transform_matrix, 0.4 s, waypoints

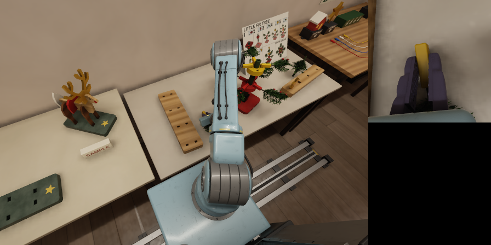R 452 -222 35, 83 -1 -56, -1 -100 0, 13. Base. Camera 3 153 811, 49 -25 -83, -46 -89 0
matrix: 0.562 -0.010 0.827 0.452 -0.010 -1.000 -0.005 -0.222 0.827 -0.005 -0.562 0.035; gripper: 0.013
base: 0.000 0.000 0.000

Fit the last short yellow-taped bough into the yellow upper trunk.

matrix: 0.566 0.001 0.825 0.452 0.003 -1.000 0.000 -0.222 0.825 0.002 -0.566 0.040; gripper: 0.000
